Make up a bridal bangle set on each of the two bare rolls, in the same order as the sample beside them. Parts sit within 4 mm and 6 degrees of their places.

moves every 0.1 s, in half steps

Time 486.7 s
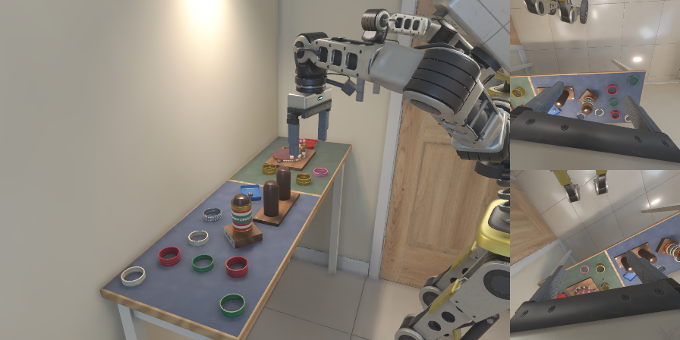C524 R585566530500600499436499423110e648523562 L529575448500600500437500423110e570527389

hold
B504500504
B514500515
B528501531
R494502501 L496502501 B541502545
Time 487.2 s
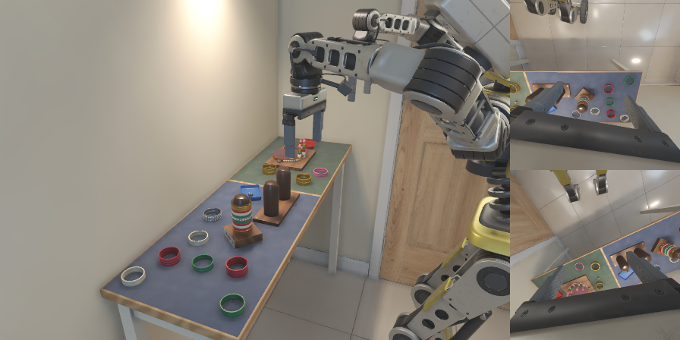C524 R575565529500600499441499419110e640523565 L525574444500600500442500419110e569527388

L496504499 B551502556
L498502498 B557503563
B561504568
B562504568
B558503565
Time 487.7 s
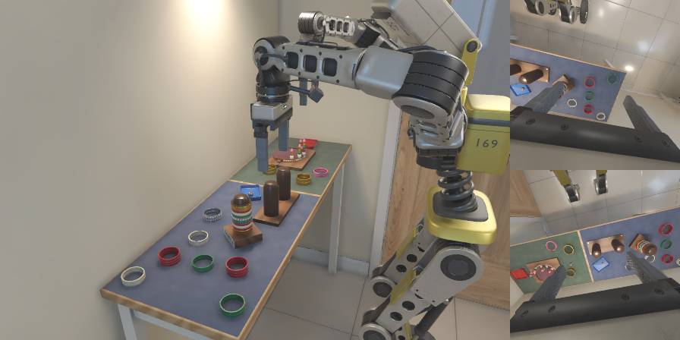C524 R539566524500600499460499408110e591523573 L508575430500600500461500408110e564527385

R500500498 B551503557
B542502547
B530501534
B517501519
R505498503 L504498501
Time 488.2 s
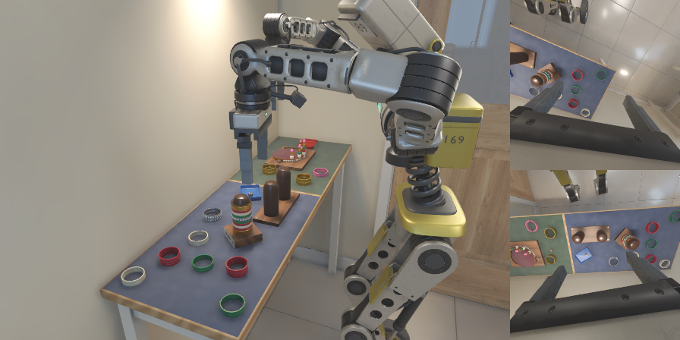C524 R514566516500600499475500403110e558523572 L498575418500600500476500403110e561527382

L501498502
hold
hold
hold
hold
hold
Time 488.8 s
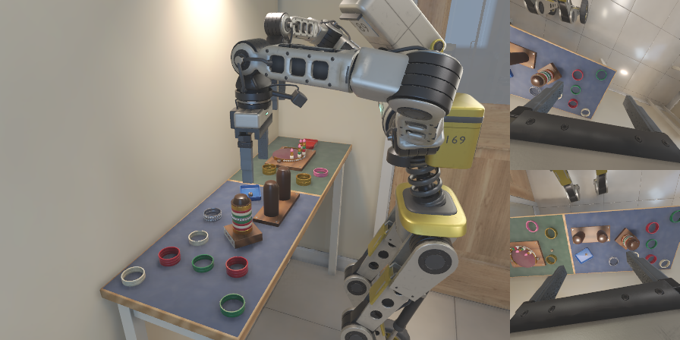C524 R515566516500600499475499403110e558523572 L499575418500600500476500403110e560527382

R500504500 L500504500
R500514500e500514500 L500514500e500514500
R500530500e500532500 L500530500e500532500
R500544500e500544500 L500544500e500544500
R500554500e500548502 L500554500e500548498
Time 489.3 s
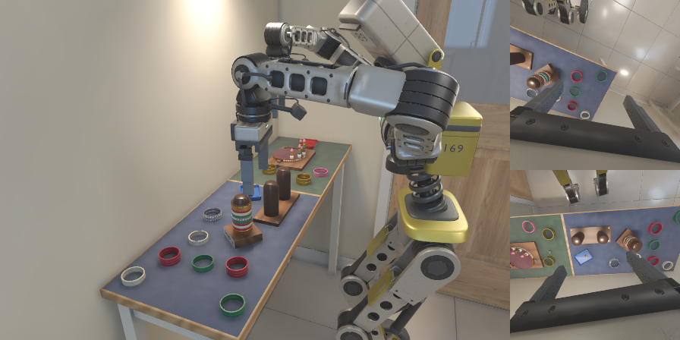C524 R515573516500600499475499403110e558529572 L499582418500600500476500403110e560533382

R500552500e500548502 L500552500e500548498
R500546500e500546502 L500546500e500546500
R500542500e500544500 L500542500e500544500
R500540500e500542500 L500540500e500542500
R500528500e503536497 L500528500e501536502
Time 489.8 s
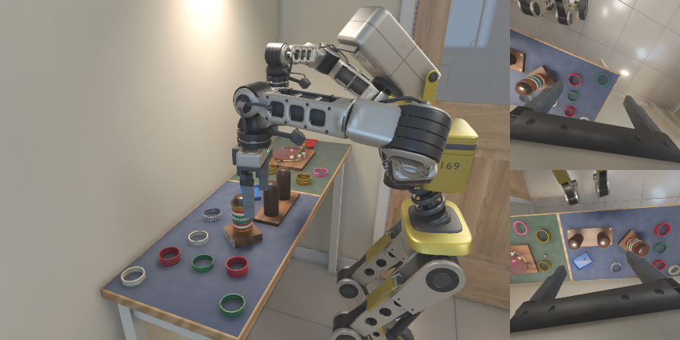C524 R515586516500600499475499403110e558541573 L499595418500600500476500403110e560545382

R500512500 L500512500
hold
hold
hold
hold
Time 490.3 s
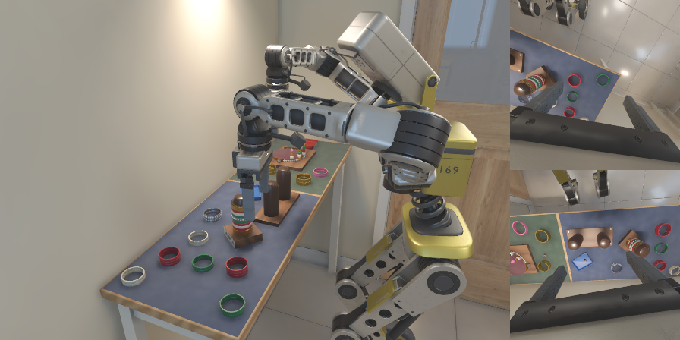C524 R515586516500600499475499403110e558544572 L499595418500600500476500403110e560548382

E498500
E482499
E453497
E419495
E392493
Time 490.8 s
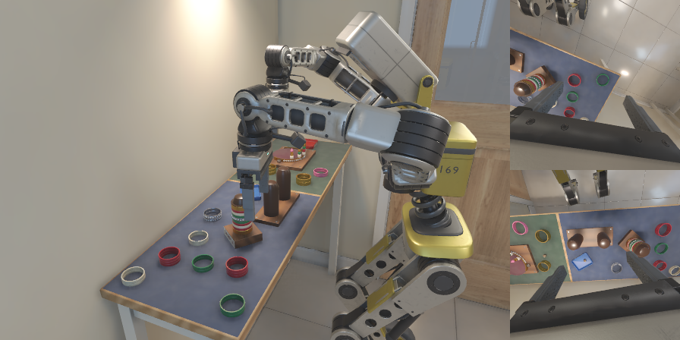C524 R515586516500600499475499403110e558544572 L499595418500600500476500403110e560548382

E381492
E389493
E415495
E450497
hold
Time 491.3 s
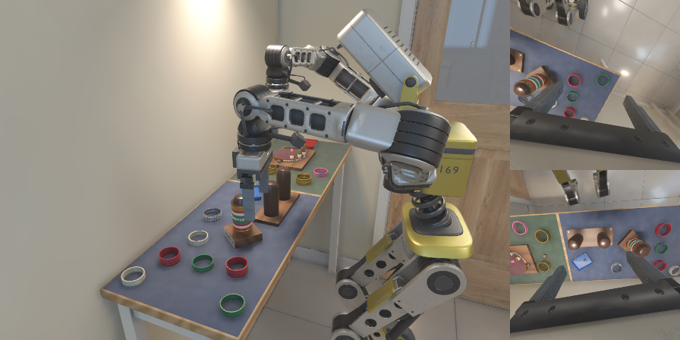C524 R515586516500600499475499403110e558544572 L499595418500600500476500403110e560548382

hold
hold
hold
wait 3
L498500496
L498502492501502502500
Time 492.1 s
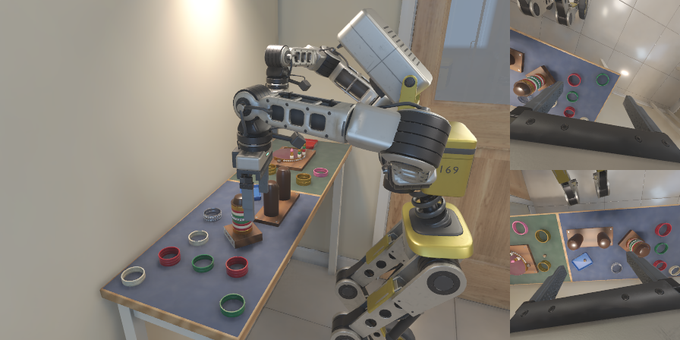C524 R515586516500600499475499403110e558544572 L498595418500600500476500403110e560548382

L498504483502504504500
L497506477503506505500e514510488
L494508471503508505500e516512487
L494512467502510508500e516520483
L492516462503512510500e516528478
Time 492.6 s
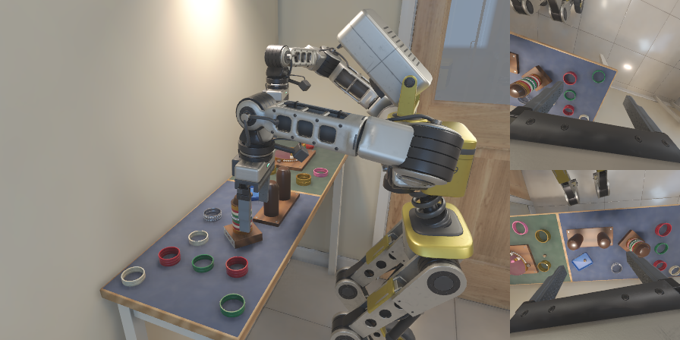C524 R515586516500600499475499403110e558544572 L497598411494600503468501405110e564552378

L492520459505514509500e519532477
L490526458505516509500e519536477
L488532459504520512500e518542477
L486538464502526513500e513550477
L484542472502530513500e510554479
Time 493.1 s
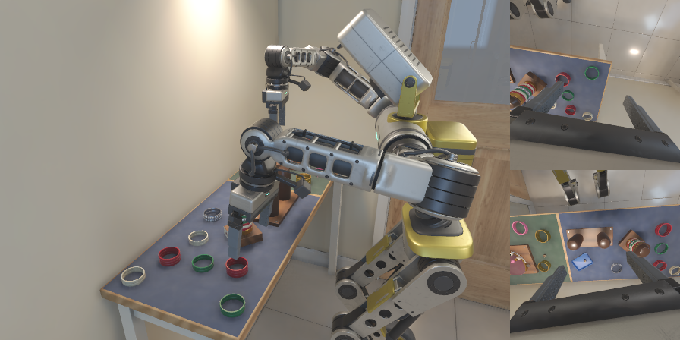C524 R515586516500600499475499403110e558544572 L494605401486599508453501412110e569563372

L481548481502532513500e502556483
L477552490500536513500e497562486
L471552501498542514500e488564490
L465552516496546518500e479564495
L460550532494552519500e472560503
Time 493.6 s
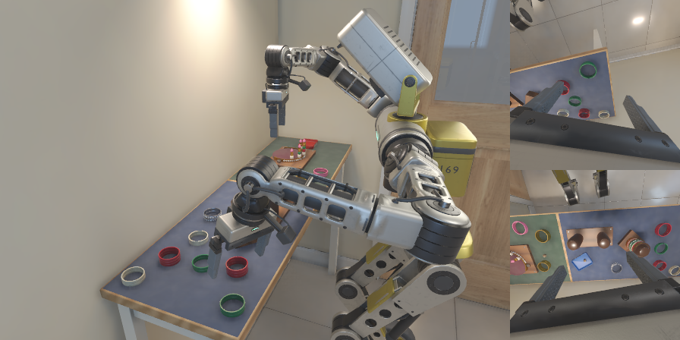C524 R515586516500600499475499403110e558544572 L486620400476596515422490439110e567580368

L454546546492556520500e464556509
Re500500500 L451540557489558522500e456550516
L448530569485562523500e449542519
L446518579481564525500e444534527
L446510586478566527500e441522530
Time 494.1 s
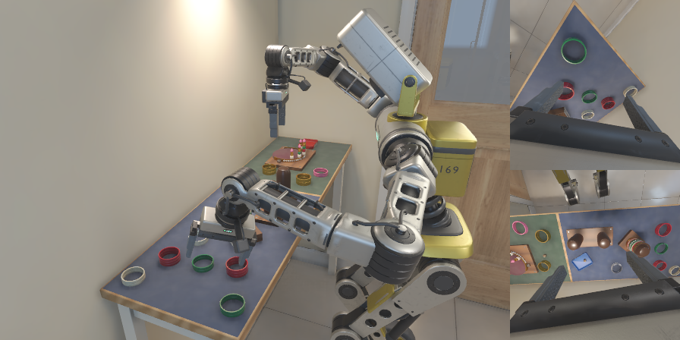C524 R515586516500600499475499403110e558544572 L474628416468593519405470487110e554593373

L446500593475566531500e440512536
L450488595472566533500e440502537
L455482593468566530500e443488538
L459480586465562529500e443484543
L465482576462556526500e449478542
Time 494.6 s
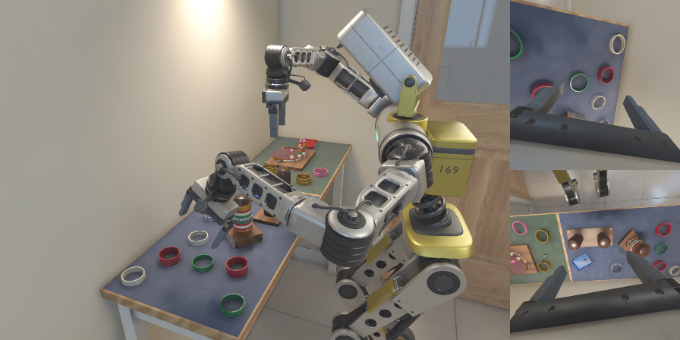C524 R515586516500600499475499403110e558544572 L460625443453587517434453558110e538592384

L470486565462550522500e457470538
L474486554461544520500e461466538
Re500500500 L475486544463540519500e468466534
L478484536464536517500e473464534
L480482526465532516500e481462528
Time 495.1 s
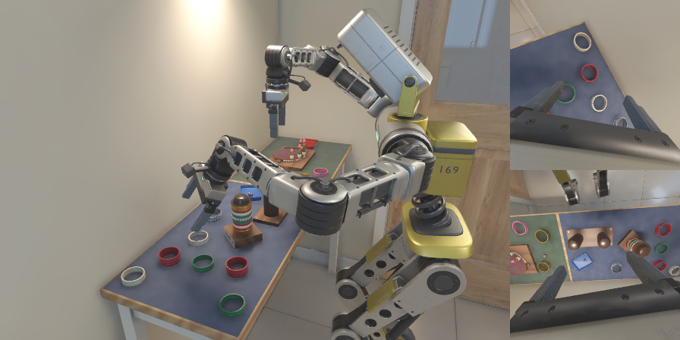C524 R515586516500600499475499403110e558544572 L453622455444583508468470590110e528583394

L482480523467528515500e484464526
L484480517469524514500e489468522
L485482514472520512500e491474518
L487484509479516511500e491480518
L489486505484512508500e497482511
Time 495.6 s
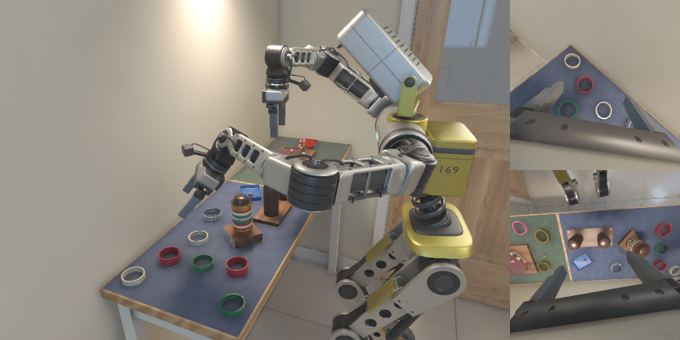C524 R515586516500600499475499403110e558544572 L449616460435576499492495600110e524575400

L493490504487508505500e497484511
L496494502492504502500e497488508
L498498501496502502500
hold
hold
hold
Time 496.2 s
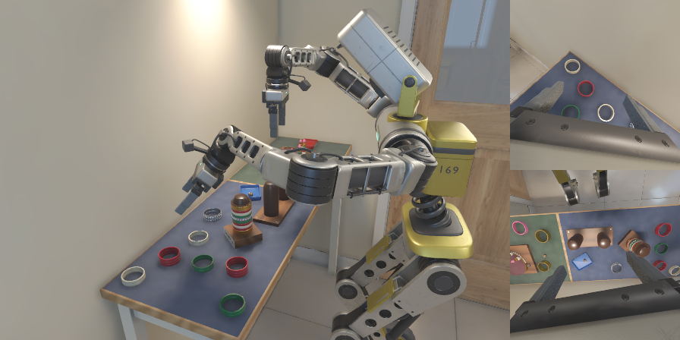C524 R515586516500600499475499403110e558544572 L448615460433574497495500600110e524573402

hold
R498506514499512498466
R498512530498528496500
R496524545496550493500
R496534554495566489500
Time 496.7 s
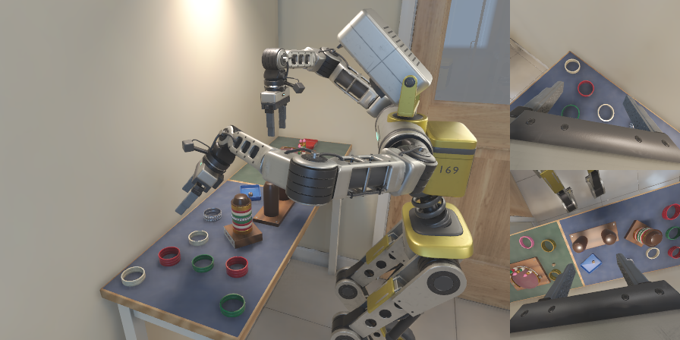C524 R514589522503600498455499411076e559545577 L448615460433574497495500600110e524573402

R494536555492574488500e517512545
R493534553491576491500e521510545
R493532548489576492500e524512546
R492532547487576493500e526514547
R492532545488576495500
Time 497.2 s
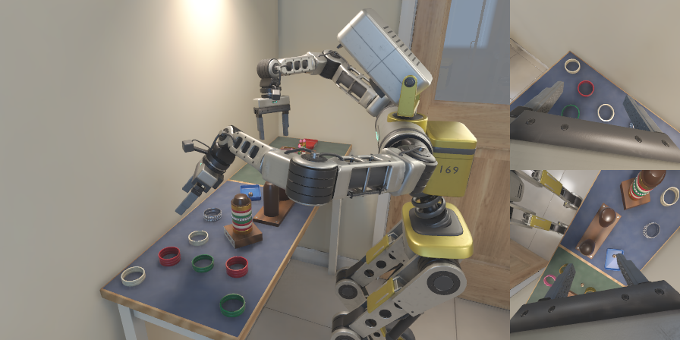C524 R512598536506599484408499462076e565549589 L448615460433574497495500600110e524573402

R492530545487576497500
R493530544487576500500
R492530545487576502500
R492528545487576502500e547504539
R493528544488578504500
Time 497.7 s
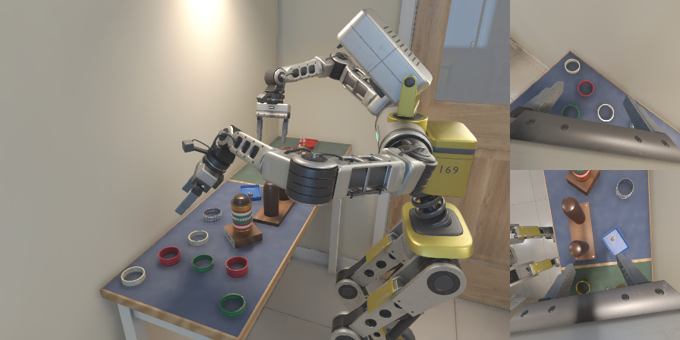C524 R510607548490596473405500532076e576552602 L448615460433574497495500600110e524573402

R494526546488578508500
R494528546489576510500
R494528546491576509500
R494528546491576509500e535514525
R495528547493576513500e529526526
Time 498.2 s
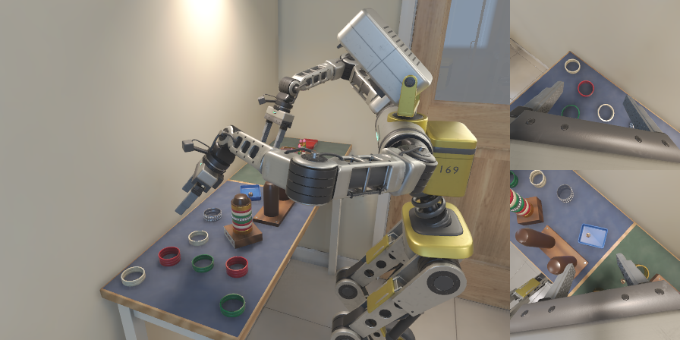C524 R509614560465592480450500587076e588554610 L448615460433574497495500600110e524573402

R498530548496578513500e520530521
R498530548497578513500e509522513 L500500500
R498530548498578514500e496520506
R499530550501578515500e486520503
R499532550503578514500e475510495
